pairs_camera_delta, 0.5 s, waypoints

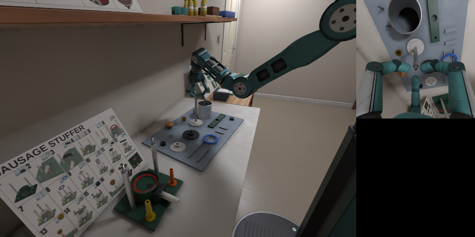R 104 -130 1005, 5 88 47, 17 46 -87, 24, tips 0 -20 137, 17 10 136, -18 10 136. Base. Camera 1414, -5 -88 -47

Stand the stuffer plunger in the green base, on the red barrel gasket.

position x=+2 y=+33 z=+19 grip=+1 thumb thumb_x=+0 thumb_y=-1 thumb_z=+0 index index_x=+0 index_y=+1 index_z=+0 middle middle_x=-1 middle_y=+0 middle_z=+0 | base forward=+0 left=+0 turn_left=+0.0
